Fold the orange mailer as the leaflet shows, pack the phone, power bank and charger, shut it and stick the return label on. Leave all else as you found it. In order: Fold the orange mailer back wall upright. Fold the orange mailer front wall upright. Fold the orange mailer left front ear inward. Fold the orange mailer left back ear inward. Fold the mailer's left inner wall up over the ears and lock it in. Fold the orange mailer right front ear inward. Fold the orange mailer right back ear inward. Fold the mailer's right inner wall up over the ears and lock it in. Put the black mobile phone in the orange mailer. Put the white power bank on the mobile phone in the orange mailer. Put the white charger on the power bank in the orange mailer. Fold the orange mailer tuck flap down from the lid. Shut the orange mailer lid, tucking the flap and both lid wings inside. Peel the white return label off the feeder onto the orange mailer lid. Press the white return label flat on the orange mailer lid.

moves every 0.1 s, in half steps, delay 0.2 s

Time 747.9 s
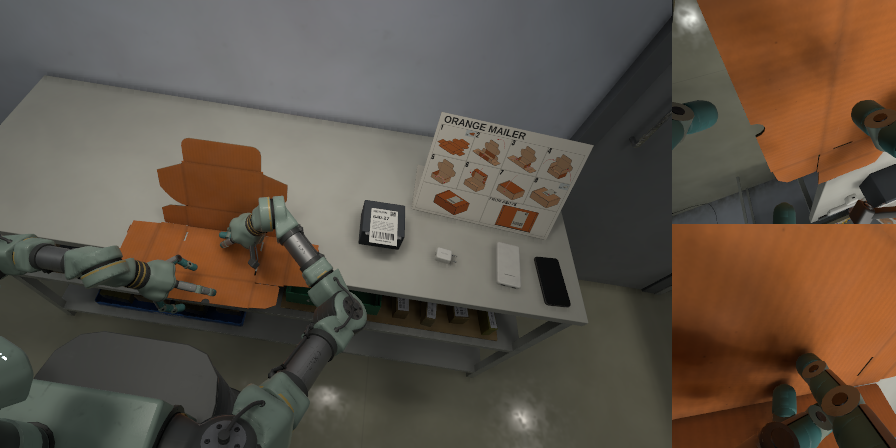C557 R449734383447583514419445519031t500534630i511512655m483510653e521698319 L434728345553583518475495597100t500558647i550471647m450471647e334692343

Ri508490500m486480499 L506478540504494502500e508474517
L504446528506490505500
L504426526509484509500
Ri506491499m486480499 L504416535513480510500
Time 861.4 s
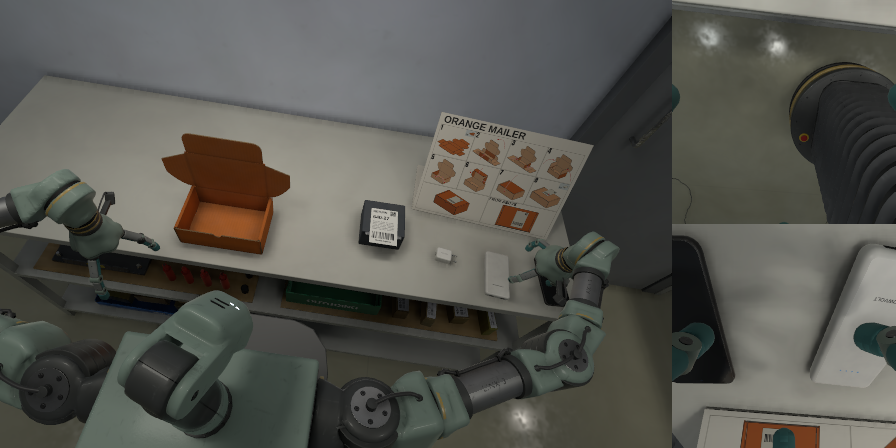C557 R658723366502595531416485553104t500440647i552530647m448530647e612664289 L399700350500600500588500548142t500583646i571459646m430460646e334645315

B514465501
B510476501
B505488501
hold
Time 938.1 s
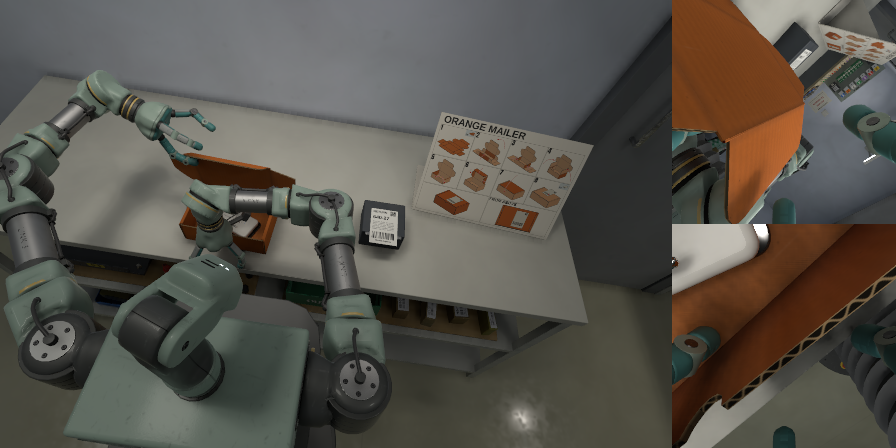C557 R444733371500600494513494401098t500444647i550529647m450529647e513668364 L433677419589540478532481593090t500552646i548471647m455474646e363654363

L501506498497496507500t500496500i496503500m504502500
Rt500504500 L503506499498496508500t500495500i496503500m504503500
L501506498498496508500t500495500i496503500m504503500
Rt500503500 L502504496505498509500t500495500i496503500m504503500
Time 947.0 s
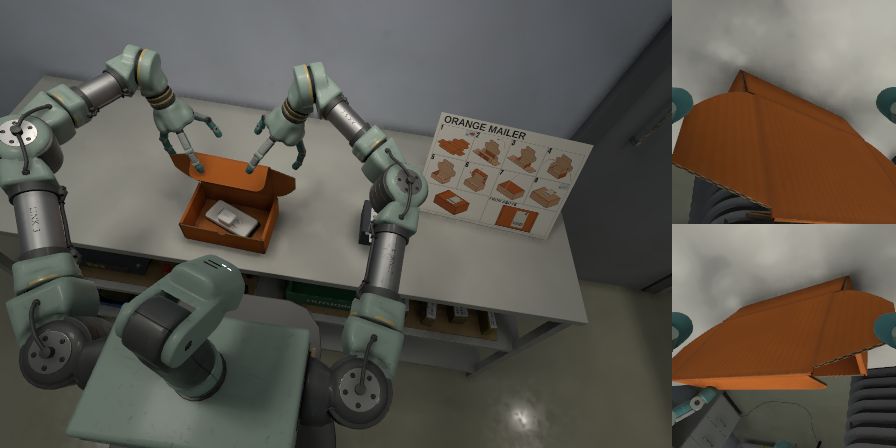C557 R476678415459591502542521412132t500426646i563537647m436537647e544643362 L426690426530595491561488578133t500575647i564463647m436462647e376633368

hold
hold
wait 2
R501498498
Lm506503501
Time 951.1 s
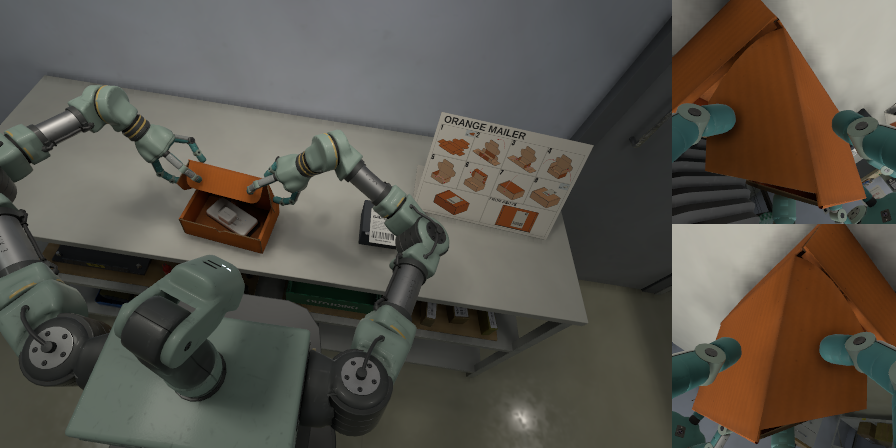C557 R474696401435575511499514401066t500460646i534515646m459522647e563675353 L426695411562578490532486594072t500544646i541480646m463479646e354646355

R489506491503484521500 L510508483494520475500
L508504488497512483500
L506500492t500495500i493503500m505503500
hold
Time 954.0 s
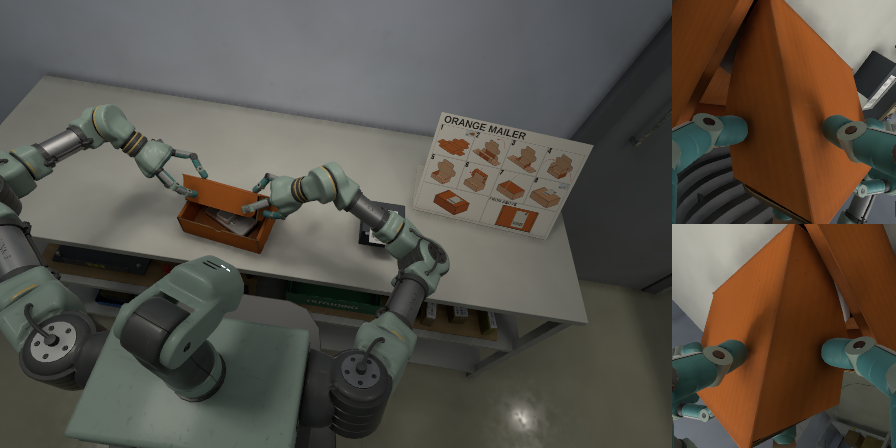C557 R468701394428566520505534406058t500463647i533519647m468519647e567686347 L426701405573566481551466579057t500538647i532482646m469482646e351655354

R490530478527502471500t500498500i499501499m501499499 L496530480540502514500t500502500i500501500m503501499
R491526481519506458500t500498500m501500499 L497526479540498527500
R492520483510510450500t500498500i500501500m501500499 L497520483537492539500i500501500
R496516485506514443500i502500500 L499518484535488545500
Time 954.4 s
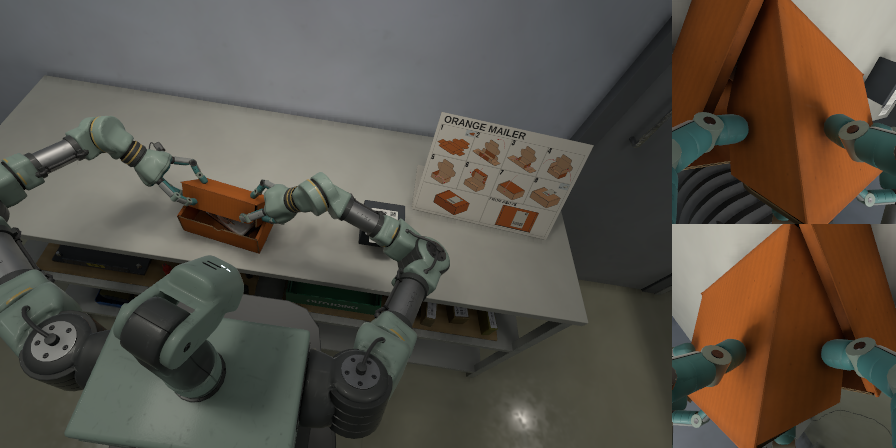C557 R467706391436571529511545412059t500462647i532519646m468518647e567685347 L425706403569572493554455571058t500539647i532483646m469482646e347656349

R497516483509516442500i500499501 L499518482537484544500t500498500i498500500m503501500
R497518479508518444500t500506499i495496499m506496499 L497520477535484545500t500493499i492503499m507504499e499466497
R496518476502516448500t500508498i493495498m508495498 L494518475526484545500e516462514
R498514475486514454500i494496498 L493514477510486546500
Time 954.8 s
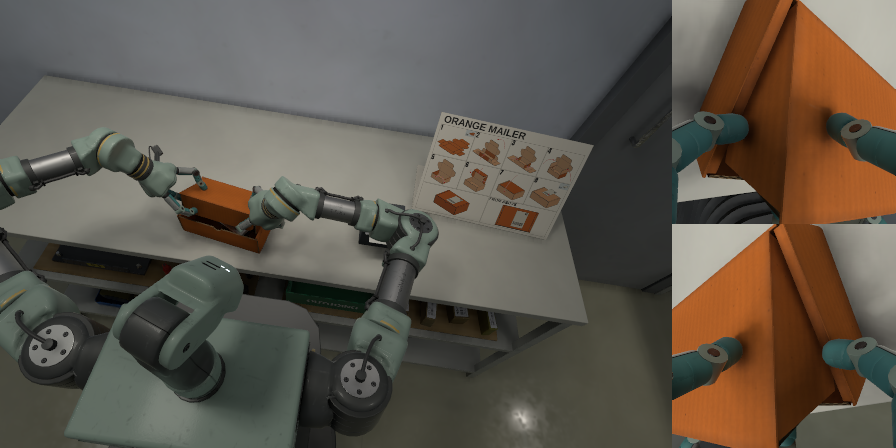C557 R467710389465586537519545413061t500460647i532519647m467519647e558672356 L424710401548586515561454565059t500541647i532483646m469482646e344651346

R502510477469512462500t500507498i496498499m507495498 L491508481492488547500t500494499i498501499m503503499
R505504480454506475500t500506499i497499500 L491504487473494545500t500498500i501499500m499500500
R508500484445502486500i498499500m504496499 L491502491459498541500t500501500m499499500
R508502488439498498500t500502500i501500500m501498500 L494502495451502535500i502499501m498499500
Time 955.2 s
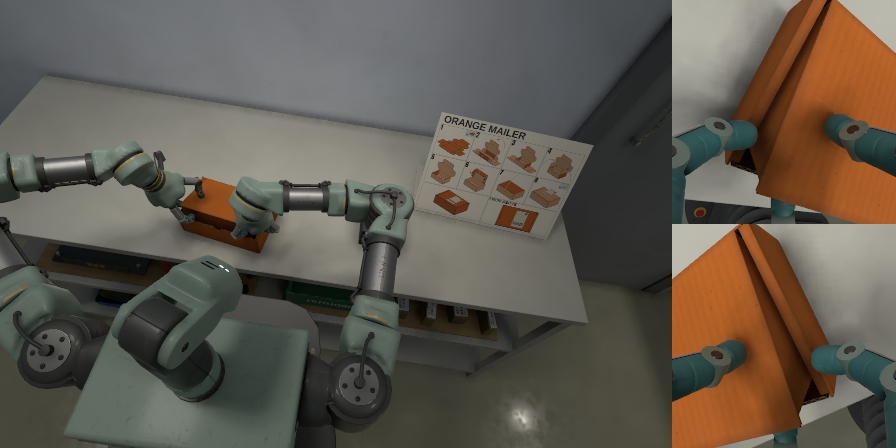C557 R467713385492595531522532408050t500463646i525515645m472518646e543660363 L422713397522595522567469568050t500539647i525486645m473484646e348644349

R506506492438498505500t500498500i502501500m498501500 L496506494446504530500
R505510494446498508500e484530501 L496510494450502523500
R503510495456498509500e484528501 L498510495459502517500
R502506496472498507500i504502500m498502500 L498508495473500510500
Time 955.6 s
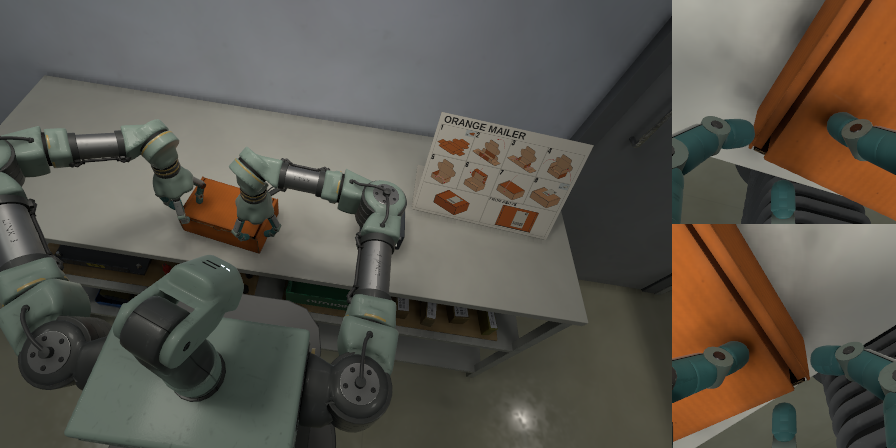C557 R468714382495600495523496403049t500464646i525515645m472516646e538659364 L420714396502600493570504571055t500541647i527485646m472483646e361638360

R501504494t500500501i504502501m498501501
R501506494494500499500t500501501
Lt500498501
Rt500501501
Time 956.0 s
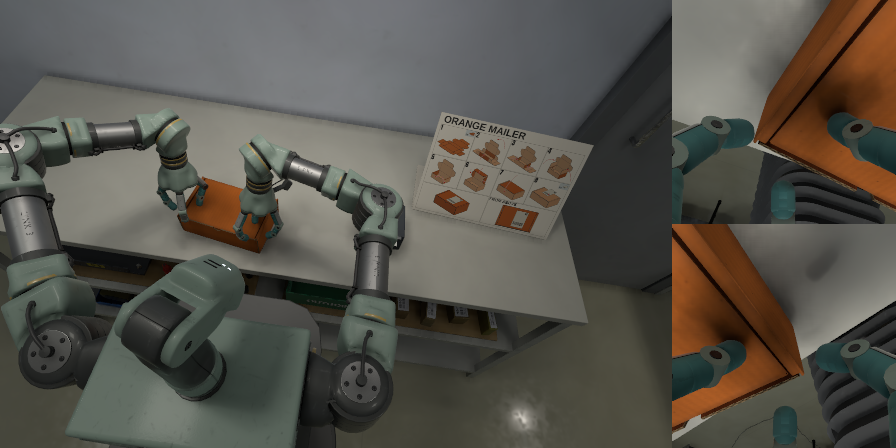C557 R468714382491598480524483404055t500463645i529517645m470518646e537662364 L420714396497598479570517570055t500541646i528485646m471483646e369636365

hold
R500500491t500501501 L499504493
R500490491t500501501 L498492490t500497500
R499470488 L497472488
R499448488 L497450488t500498500
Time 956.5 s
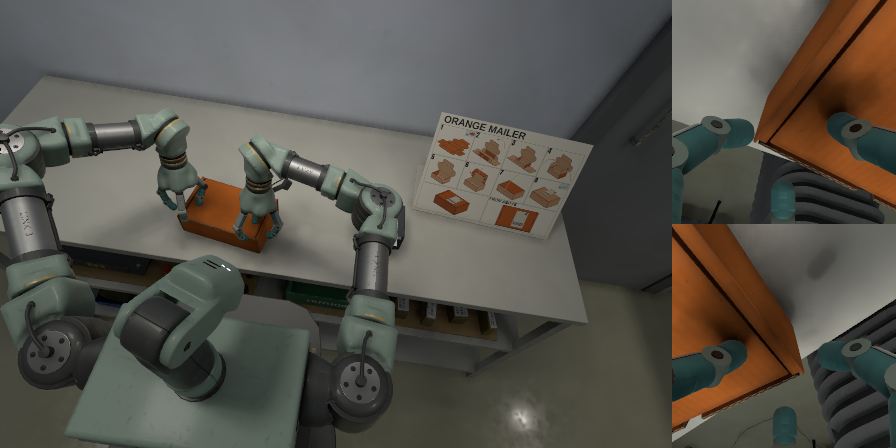C557 R468714382491598480524482404055t500463646i530517646m469519647e537662364 L420714396497598479570517570055t500541647i528485646m471483646e369636365

R501442489t500499500i501501501 L500442491t500499500i504498500m497499500
R502452490t500500499 L500452491t500498500m497499501
R514472498505498504500t500499500 L495470487i504498501
R530486503509498509500t500502500i499499500m501498500 L484482477504498502500t500499500
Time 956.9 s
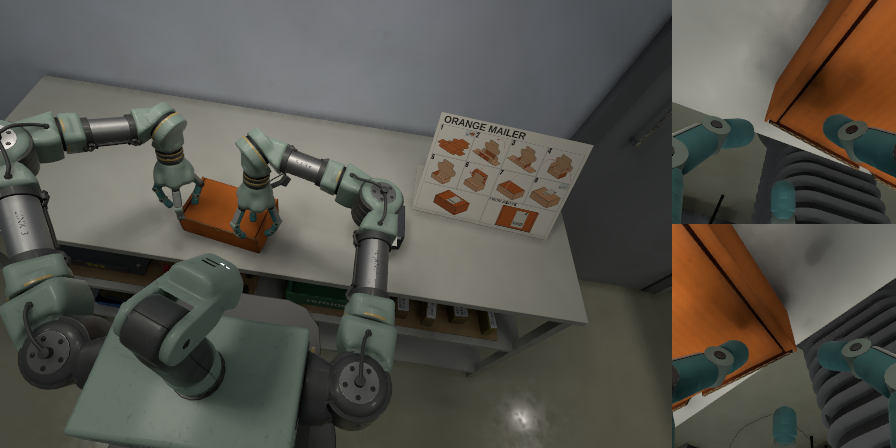C557 R468708380492597478524481405055t500464647i530517646m469519647e537657364 L419708394496597478570518569054t500538647i528484646m471483646e368633363

R566494510521496516500t500503500i496497499m504497499 L464488455509496500500i501499500
R602494514530494525500t500501500i499499500m501499500 L442486429513492500500
R637494519542490533500t500503499i496498499m504498499 L422482407519490498500
R655494521549488538500t500510497i488494496m512493496 L410478390523488497500
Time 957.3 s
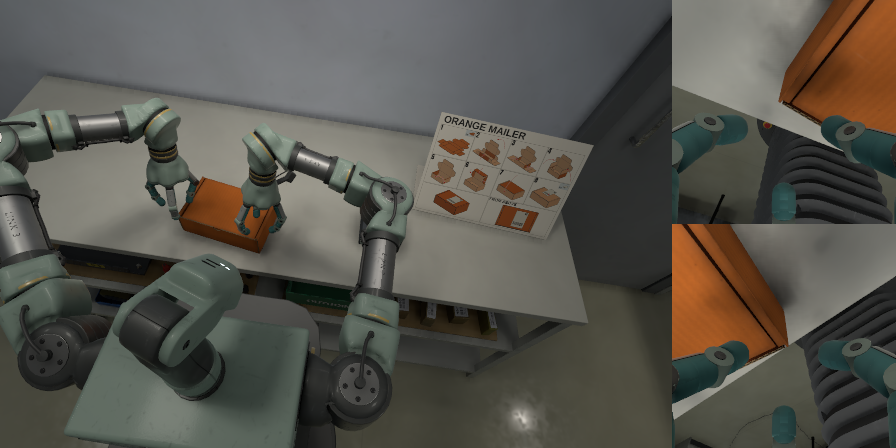C557 R472704381488598483526487404053t500465646i530517646m470517646e543656363 L416704391496598480569517570057t500537647i532482647m468482647e364630360

R665496523556488541500t500504500i497498500m504498500e693570369 L410480390523490497500
R669498525558488542500t500499501i500500501m500500501 L414482399521490498500
R670502528562490542500t500506499i493496498m507496498 L433488421514492498500
R672504528563490540500t500503501i498499501m502499501 L454490446509494500500
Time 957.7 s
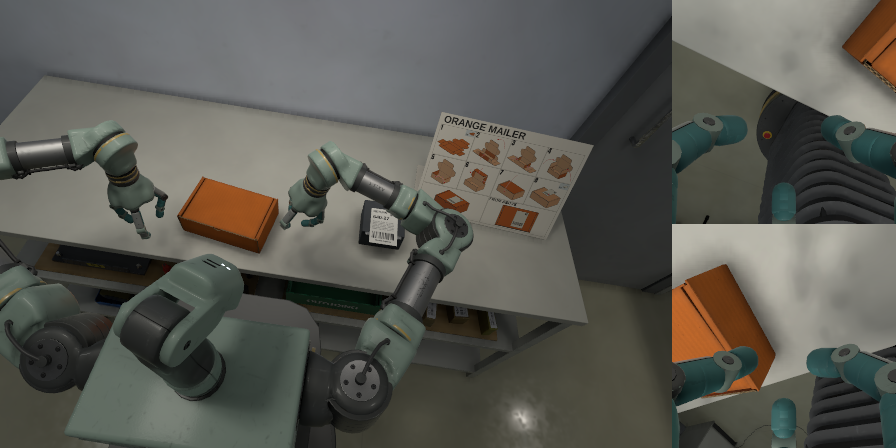C557 R496704386467594509531520407036t500472645i522513644m478513644e576664347 L401701374499600493565506576058t500537647i532482646m468482647e343633340

R668504527567490542500t500503501i498499501m502499501 L476494471
R666504526571492542500t500502501i500500502m500500502
R654504525570494539500i500500501 L497498497500500500500
R638504522567498535500t500508497i491495496m509495496
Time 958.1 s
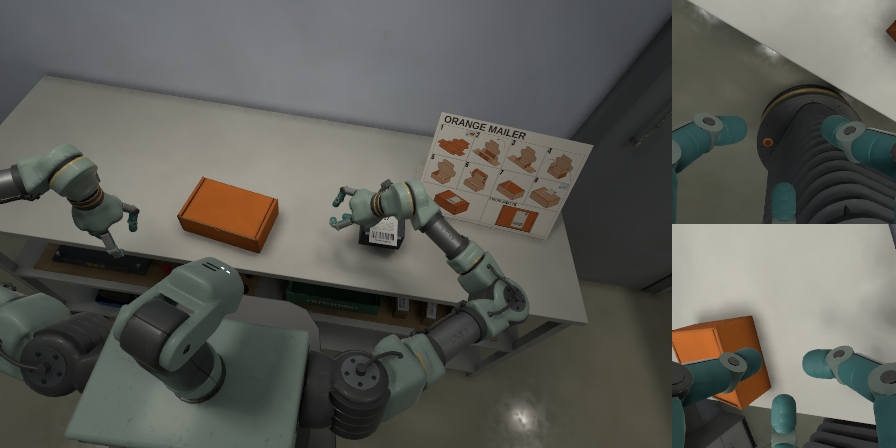C557 R525704391444573538527560424033t500474646i520512646m479512646e601676315 L392700363500600500562500579058t500537647i532482646m468482647e332639325

R605504515554500527500t500503500i498499500m502499500
R575502510540502518500t500505498i493496497m507496497
R540500505524500511500t500497502i503502502m497502502
Rt500501500i498499500m502499500
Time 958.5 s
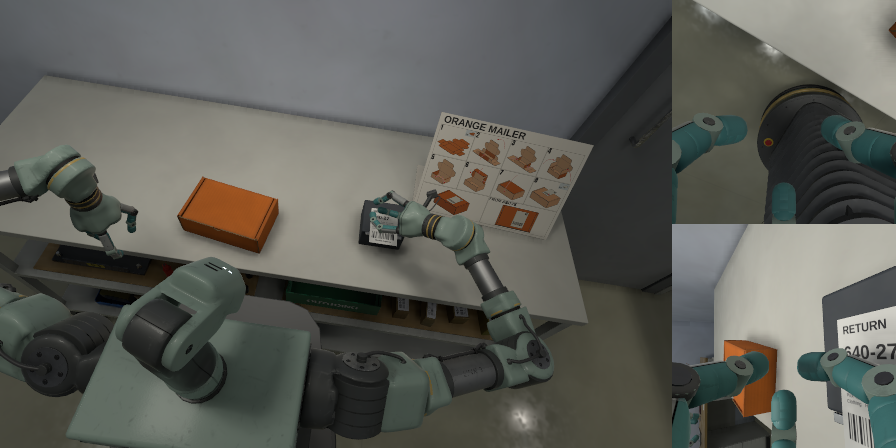C557 R550704396430540559512588455021t500480645i516509645m484509645e607683293 L392700363500600500561500579058t500537647i532482646m468482647e332639324

Rt500497502i503502502m496502502
Rt500499501
hold
hold
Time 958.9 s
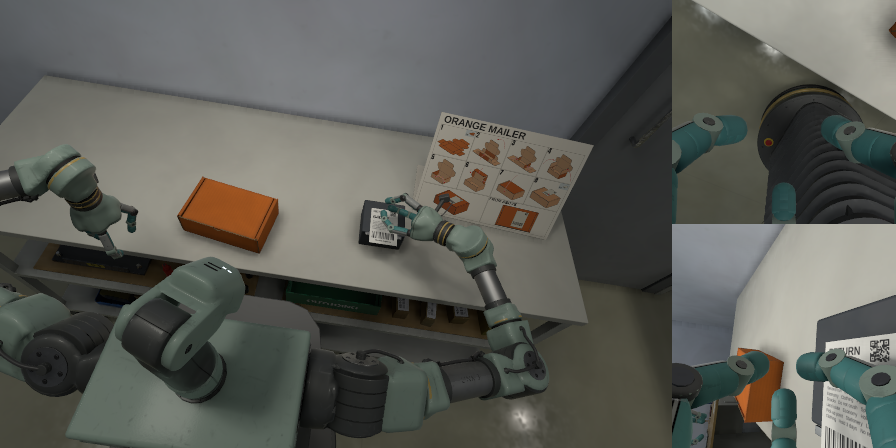C557 R555704397428530562508593464022t500480646i516509646m484509646e606687290 L392700363500600500562500579058t500537647i532482646m468482647e332639325

R499498497
hold
R496498498 L499496497
hold
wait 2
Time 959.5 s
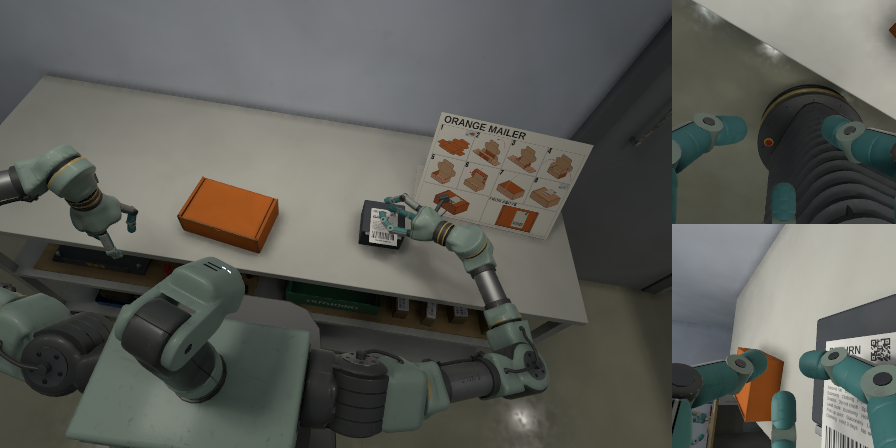C557 R555704397428530562508593464026t500478647i518510646m482510646e606687290 L392700363500600500562500579058t500537647i532482646m468482647e332639325

hold
B498505495
B492516482
B486532466
B481545452
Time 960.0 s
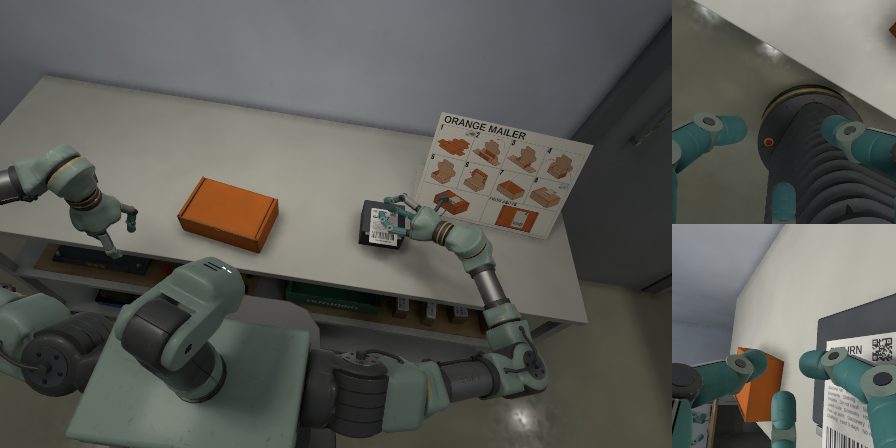C557 R554704397428530563508593464026t500478647i518510646m482510646e605687290 L392699363500600500562500579058t500537647i532482646m468482647e332639325

B478554444
B476556441
L499500502 B478553444
B481543453
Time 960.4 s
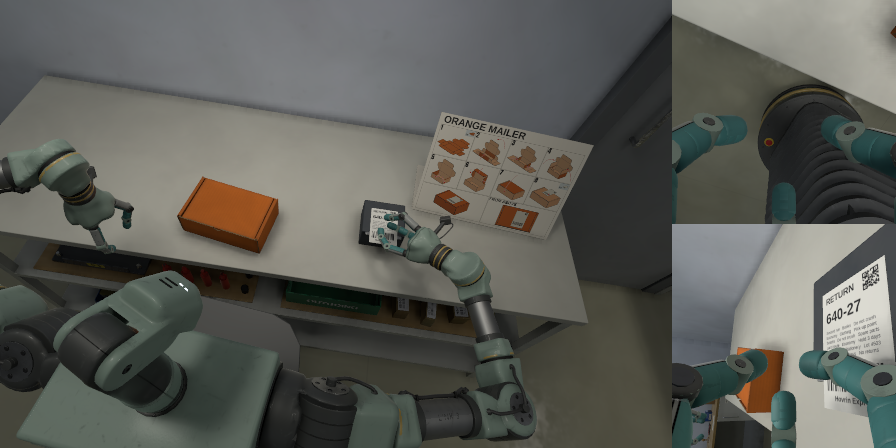C557 R552704380436530571503593463026t500478647i518510646m482510646e590687268 L386699366500600500571500571058t500537647i532482646m468482647e322640335

B487530466
B493515483
hold
hold
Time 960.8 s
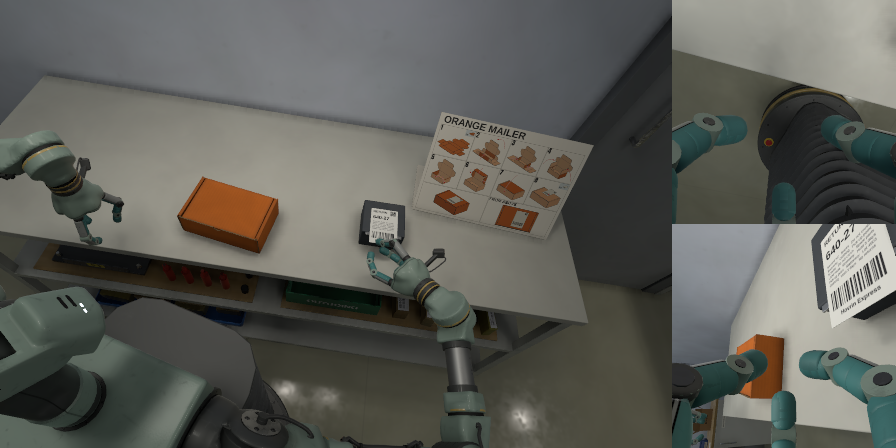C557 R545703363446531579499593463026t500478647i518510646m482510646e569687247 L379700372501600500580499561058t500537647i532482646m468482647e314639350

hold
hold
hold
hold
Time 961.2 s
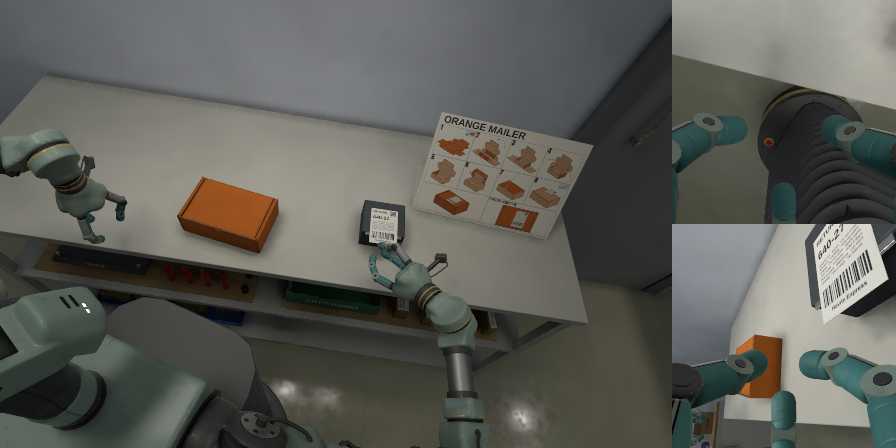C557 R547704362447530579498593463026t500478647i518510646m482510646e568687246 L381699372500600500580500560058t500537647i532482646m468482647e313639351

hold
hold
hold
hold
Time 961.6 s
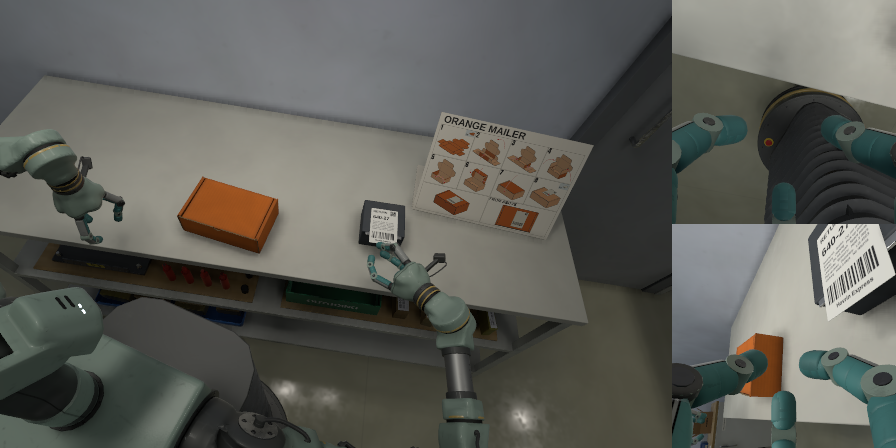C557 R546704362447530579498593463026t500478647i518510646m482510646e568687245 L380699372500600500580500560058t500537647i532482646m468482647e313639351

hold
R503510503
R509526509
R519552520500502500500
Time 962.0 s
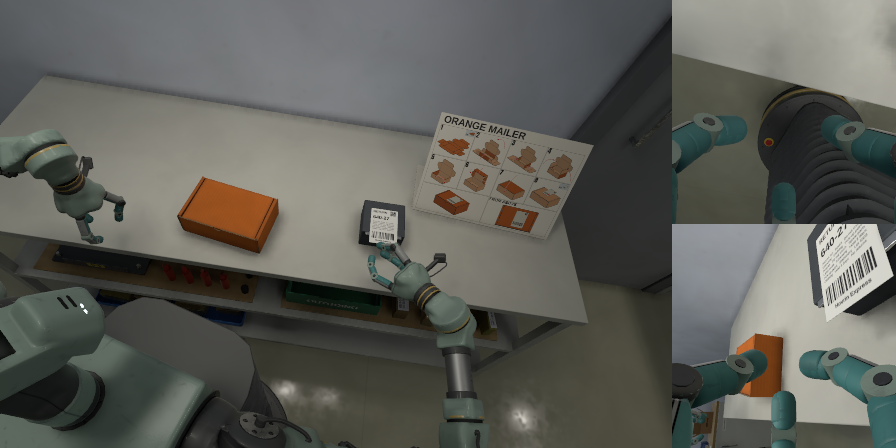C557 R546704362447530579498593463026t500478647i518510646m482510646e568687245 L380699372500600500580500560058t500537647i532482646m468482647e313639351

R527568528
R525568527
R519550520500502500500
R509526509
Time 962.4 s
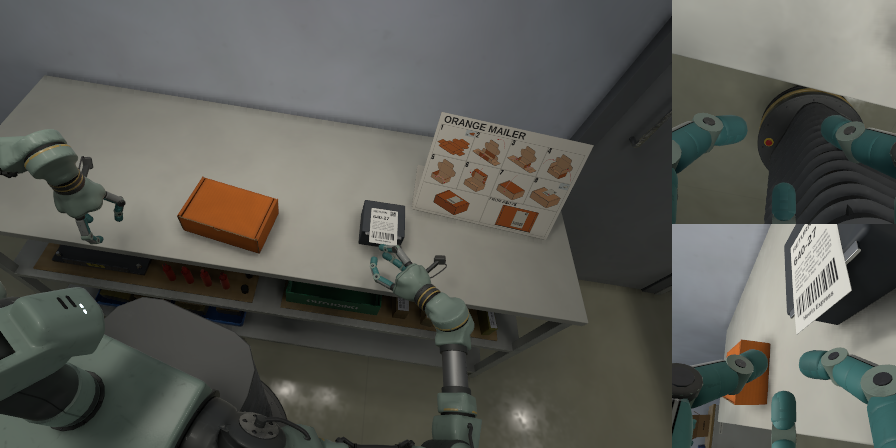C557 R550713366447530579498593463026t500478647i518510646m482510646e566692249 L380699372500600500580500560058t500537647i532482646m468482647e313639351

hold
hold
hold
hold
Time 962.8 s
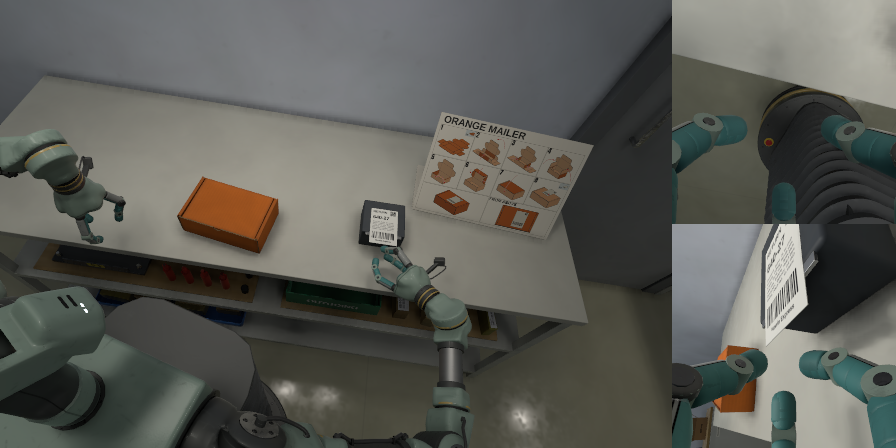C557 R552719368448530580497593463026t500478647i518510646m482510646e565696253 L380699372500600500580500560058t500537647i532482646m468482647e313639351

hold
hold
R500496500
hold
R501496498
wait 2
R501500512 L512498508502496496500
R504502526500498500500 L528498521503490493500t500499500
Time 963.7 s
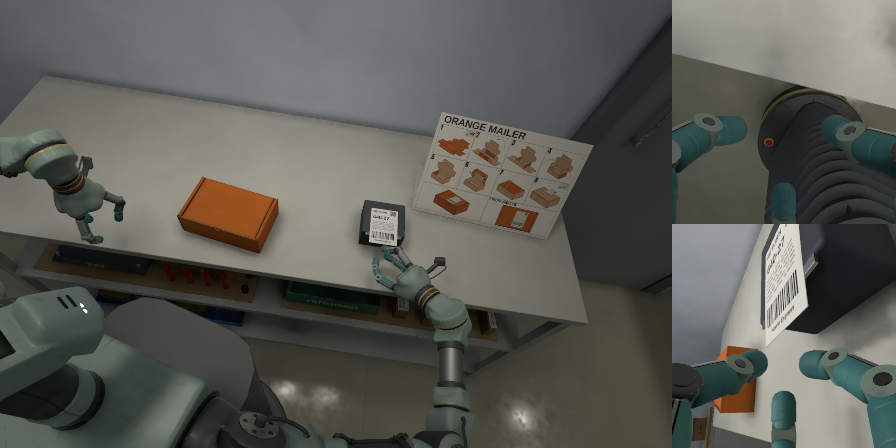C557 R552718368448530580497593463026t500478647i518510646m482510646e565696253 L380699372500600500580500560058t500537647i532482646m468482647e313639351

R506504540 L558498546507480485500t500496499i495502499m505503499
R506504545500498500500t500501500m501500500 L585498570507470479500t500497500i497501500m502501500
R504502539t500505498i495497498m505497498 L611498589509462471500t500497499i497502499m504502499
R503498532t500504500i497498500m503499500 L625498597509456467500t500498500i499501500m501501500
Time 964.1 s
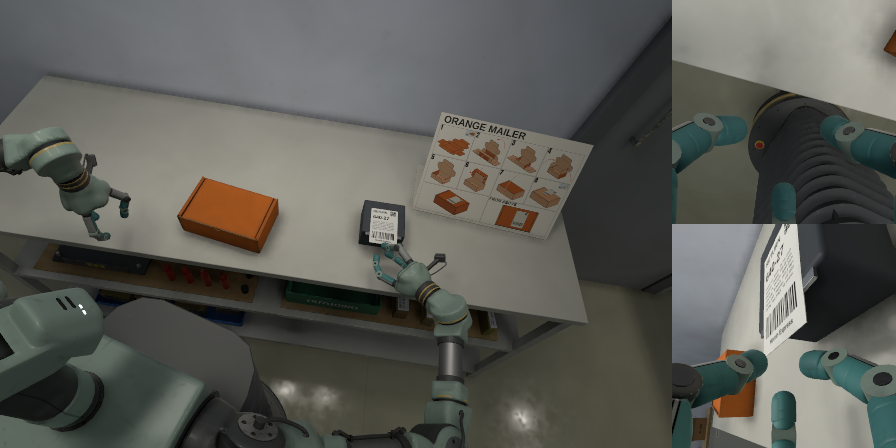C557 R553719372447530579498593463026t500478647i518510646m482510646e564697257 L385699376504600502577496564055t500536647i531482646m469482647e315638353

R501496518t500502499i497498499m502499499 L630498600508454464500t500497500i497502500m503502500e575504563
R502494510t500503499i496498499m504498499 L631498602506454463500i499501501m501501501e580508561
R500494504t500499500i501500500m499500500 L630498604505456460500i498501500m503502500e583514558
R498496504t500503499i497498499m503498499 L632498605503458460500t500496499i495503499m506503498
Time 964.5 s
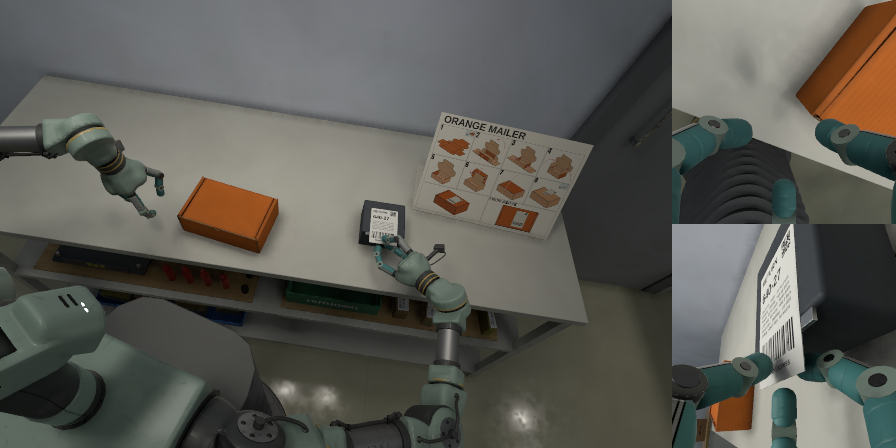C557 R554720378447530579498593463019t500482646i515509646m485509646e563698264 L406700392520598509557481580048t500532646i528484646m472484646e327638364

R498496504t500501501i500500501m500500501 L632498605501458459500t500499500i499501500m502501500
R498496504t500503501i498499501m502499501 L630498604499458460500t500496499i495503499m505503499
Rt500502501i498499501 L622498598497460459500t500500501i500500501m500500501
R499494502t500504501i497498501m503498501 L611498589497466463500t500497499i495502499m504502499
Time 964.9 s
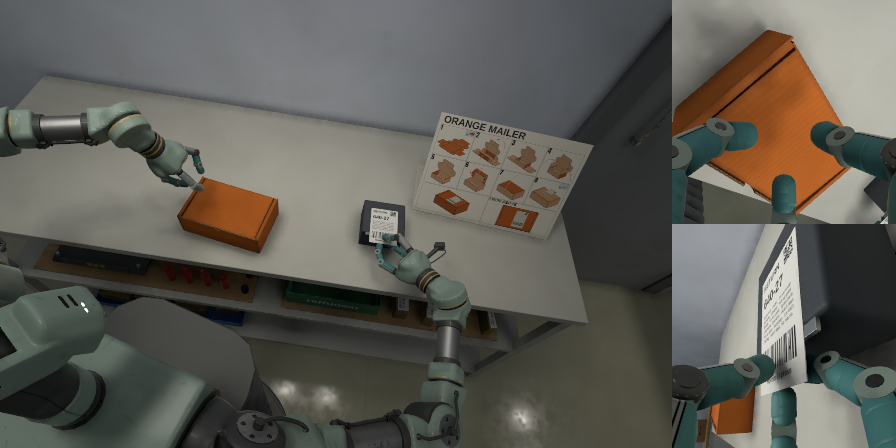C557 R554719379447530579498593463014t500484645i513507645m487508645e563697265 L430700411538591518529470591040t500529646i525486646m477486646e342641374

Rt500505500i496498500m503498500 L584498567498474471500t500500501i499500500m500500501
R497494501t500505500i496498500m504498500 L556498546498482479500i501499501m498499501
Rt500501500i495497500m505497500 L527496523
Ri496497500 L509496509501496494500
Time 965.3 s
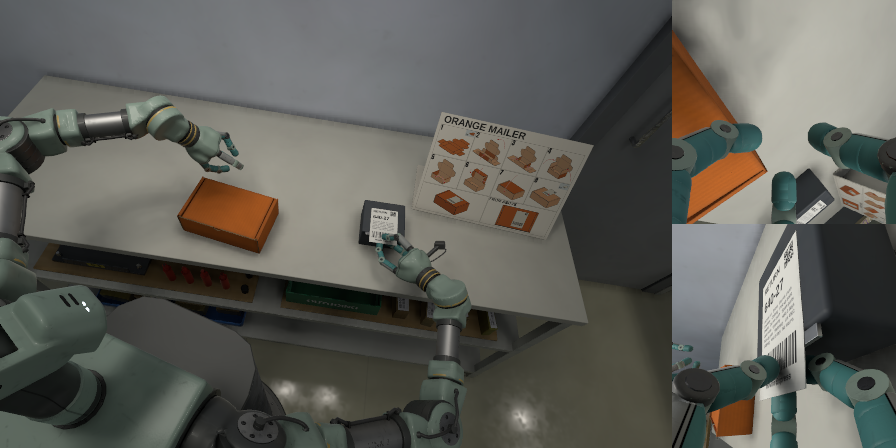C557 R554719380447530579498593463008t500488647i510506647m489507647e563697266 L450700427552582525502469595035t500527646i522487645m479488646e356648380

Ri496497500m505496500
R498496499t500503499i498499499m502498499
R498484499t500506497i494497496m506496496
R498470499t500507497i493497495m507495495
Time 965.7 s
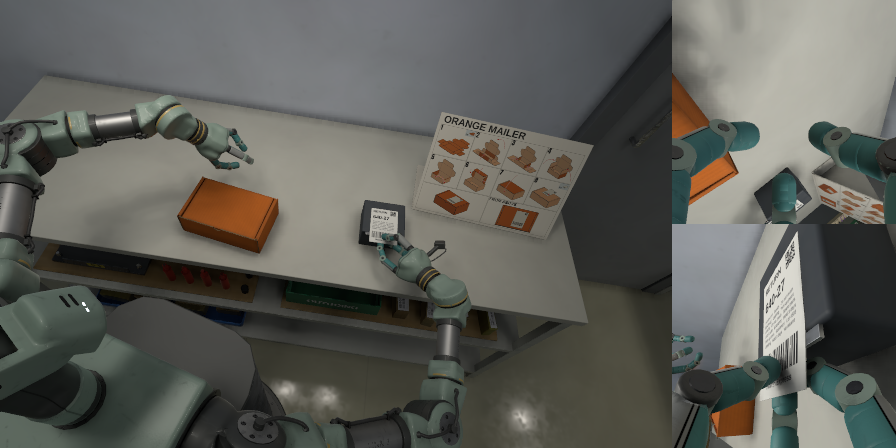C557 R554719380447530579498593463002t500489647i506503647m492505648e563697266 L454699431555579527497469595039t500528647i524486647m476486647e359650381

R498450499t500507497i492495495m508495495
R499432497
R497420497
R498414495i490483492
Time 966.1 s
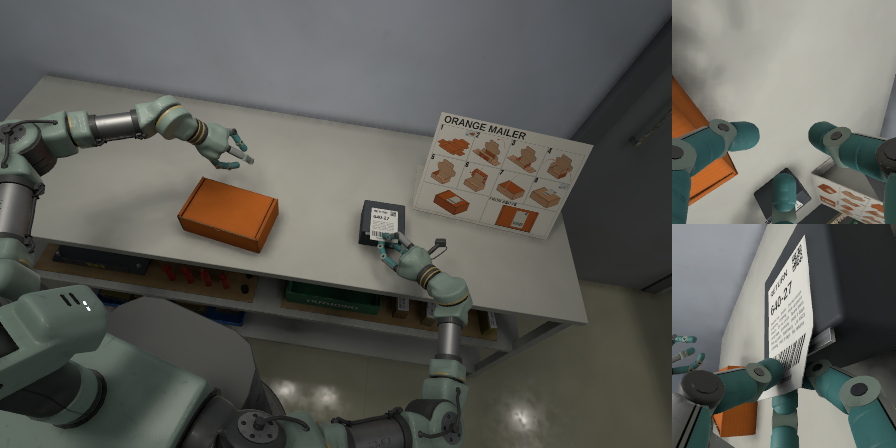C557 R554716380447531579498593462004t500491646i507511649m493505647e563696266 L454700431555579527496469595039t500528647i524486647m476486647e359650381

R495440496
R497454503
R484472510500498500500
R464482521498496499500
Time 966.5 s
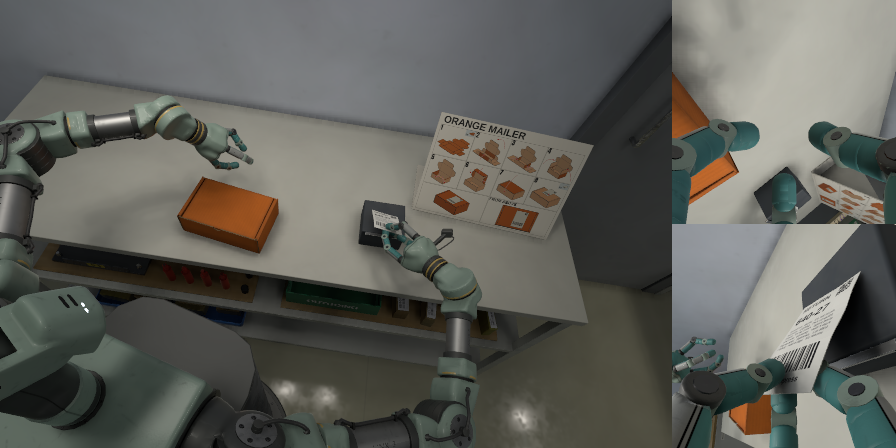C557 R554703380447530579498593463000t500492646i506506647m494503646e566690265 L454699430555579528496469595039t500528647i524486647m476486647e359650381

R428486542494492499500
R395484562492488498500
R369482578489486499500
R356482588490486498500
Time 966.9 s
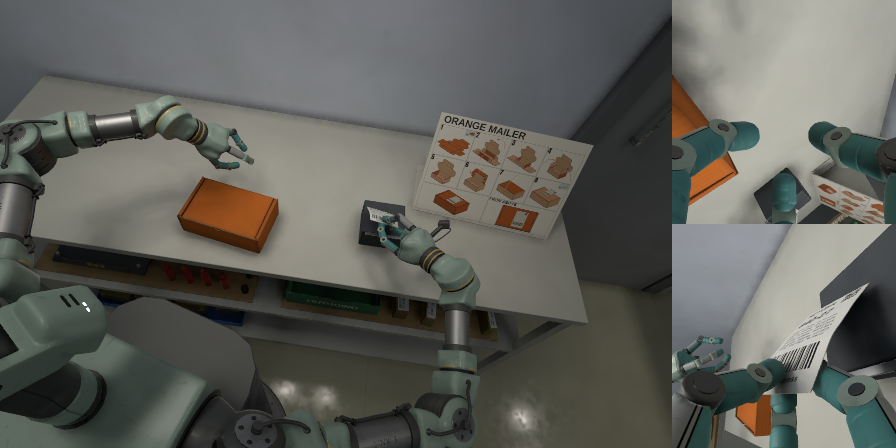C557 R549700383446532578499592462000t500492646i506506647m494503646e566688269 L454700431555579528497469595039t500528647i524486647m476486647e359650381

R353480591490486498500
R351480590489484499500
R351480590489484499500
R352480588489484499500
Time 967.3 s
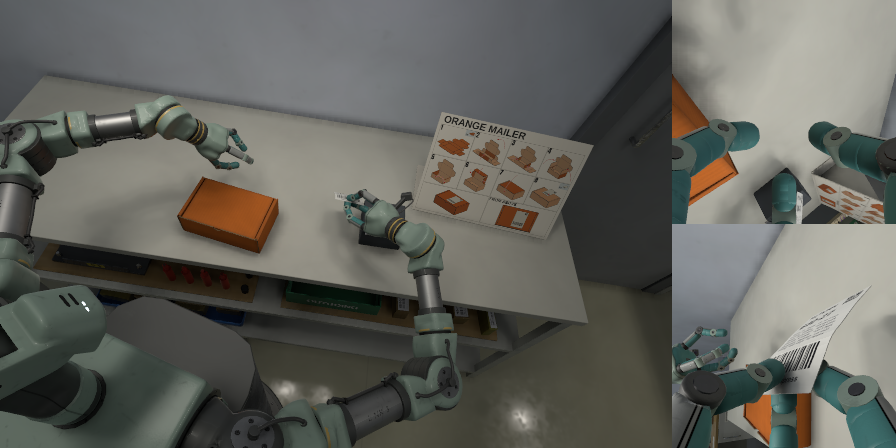C557 R525697398439537571503590456000t500492646i506506647m494503646e561687287 L454700431555579528496469595039t500528647i524486647m476486647e359650381

R357480586491484500500
R369482578491486500500
R400486560493490501500
R431488539496494500500
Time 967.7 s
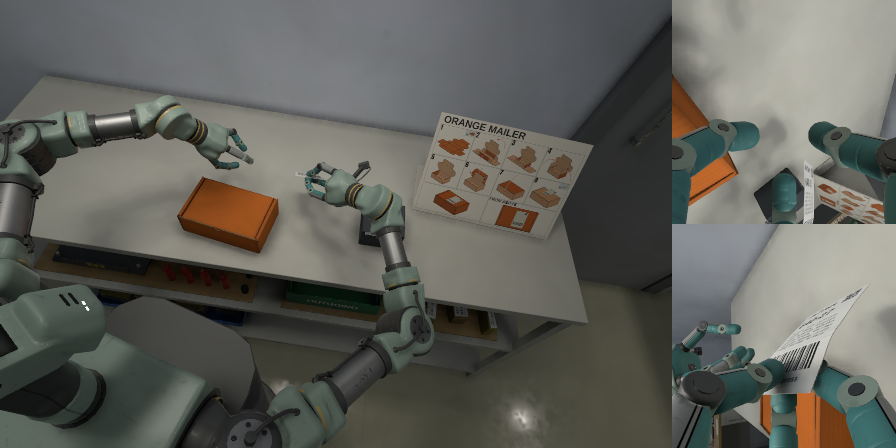C557 R499694414433541561508587451000t500492646i506506647m494503646e549683309 L454700431555579528496469595039t500528647i524486647m476486647e359650381

R466492517
L502496496
hold
hold
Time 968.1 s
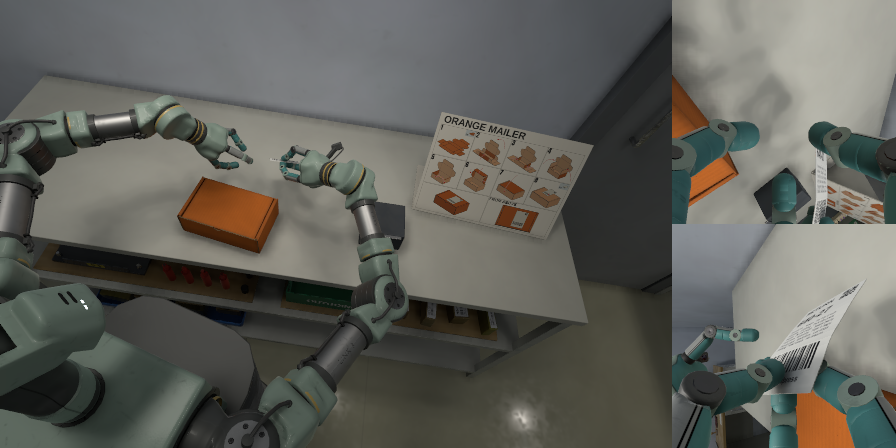C557 R484693423429543556510585448000t500492646i506506647m494503646e538679321 L454700431555579527496469595039t500528647i524486647m476486647e359650381

hold
hold
L502498496
R502498496
hold
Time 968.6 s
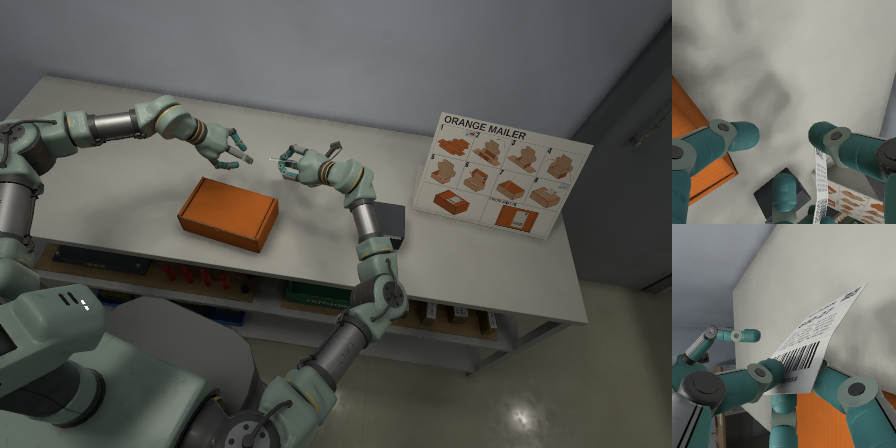C557 R484693423429543557510585448000t500492646i506506647m494503646e538679321 L454700431555579528496469595039t500528647i524486647m476486647e359650381

hold
R500496496
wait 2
B498504497
B495512492
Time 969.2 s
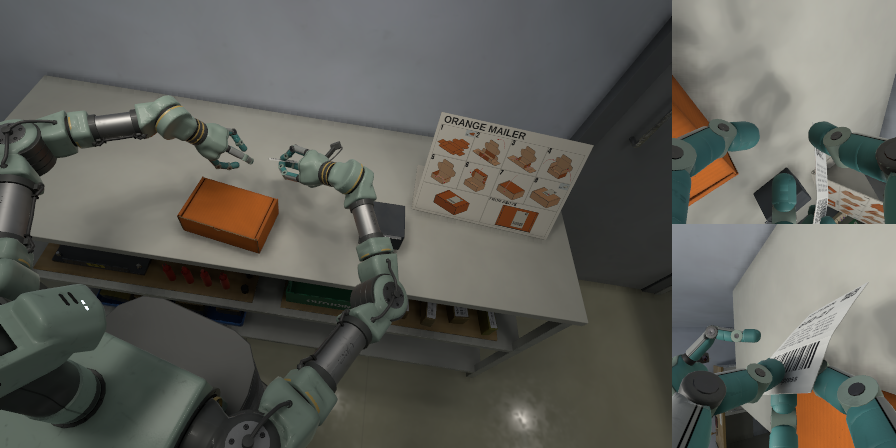C557 R484693423429543557510585448000t500492646i506506647m494503646e538679321 L454700431555579528496469595039t500528647i524486647m476486647e359650381

B491522485
B487531478
B483539473
B481546468
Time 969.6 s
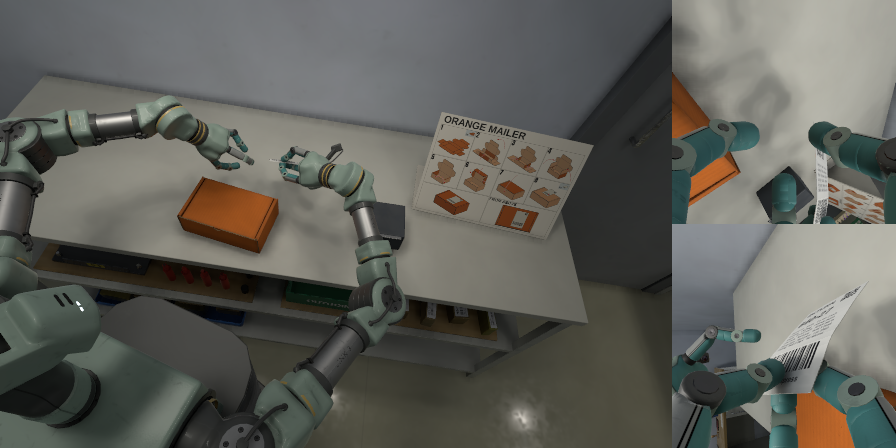C557 R484693422430542558508585448000t500492646i506506647m494503646e535679318 L454700430555579526499469595039t500528647i524486647m476486647e357650383

B479553463
B477559459
B474563456
B473566453
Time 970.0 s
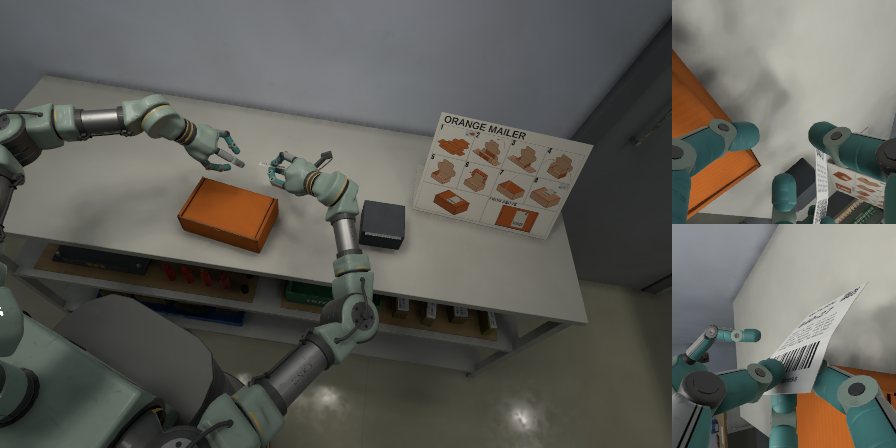C557 R478692416436542564504585448000t500492646i506506647m494503646e520679309 L448699427558579522507469595039t500528647i524486647m476486647e348650389

B473569452
B473570451
B473569452
B473567453
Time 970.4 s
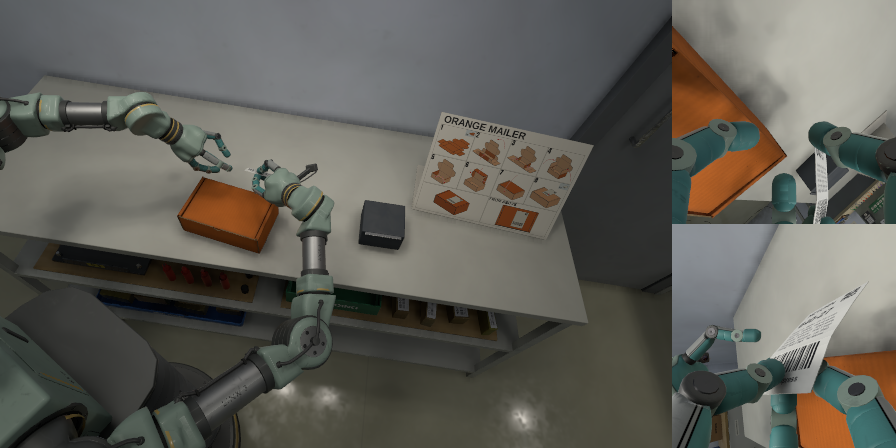C557 R468693409445542572498585448000t500492646i506506647m494503646e497679298 L441699424560579514519469593039t500528647i524486647m476486647e337650399

B475565455
B476560458
B478555462
B480548466
